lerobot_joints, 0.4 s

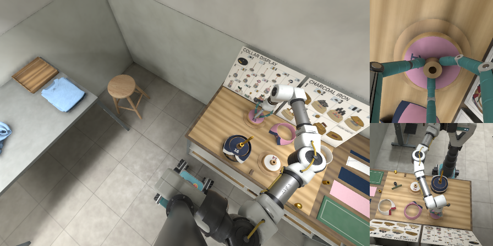R joints 89 21 -98 49 -87 81 -138, 701 -121 55, 0 0 -100, 97 -24 0, 28, tips 0 -18 200, 19 11 200, -18 10 199. Torso joints 338. Base. Camera 64 26 1038, 29 21 -93, 58 -82 0
{"j1.pos": 89.3, "j2.pos": 21.4, "j3.pos": -97.6, "j4.pos": 49.4, "j5.pos": -86.9, "j6.pos": 81.3, "j7.pos": -138.2, "grip.pos": 16, "thumb_x.pos": 0.0, "thumb_y.pos": -18.4, "thumb_z.pos": 199.8, "index_x.pos": 19.3, "index_y.pos": 11.2, "index_z.pos": 199.6, "middle_x.pos": -18.1, "middle_y.pos": 10.3, "middle_z.pos": 199.3, "t1.pos": 338.3, "forward.pos": 0.0, "left.pos": 0.0, "turn_left.pos": 0.0}

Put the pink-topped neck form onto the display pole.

{"j1.pos": 92.1, "j2.pos": 22.4, "j3.pos": -97.2, "j4.pos": 51.5, "j5.pos": -86.1, "j6.pos": 83.9, "j7.pos": -137.1, "grip.pos": 6, "thumb_x.pos": 0.0, "thumb_y.pos": -5.2, "thumb_z.pos": 194.4, "index_x.pos": -0.1, "index_y.pos": -0.3, "index_z.pos": 192.2, "middle_x.pos": 0.7, "middle_y.pos": -0.3, "middle_z.pos": 192.6, "t1.pos": 338.1, "forward.pos": 0.0, "left.pos": 0.0, "turn_left.pos": 0.0}
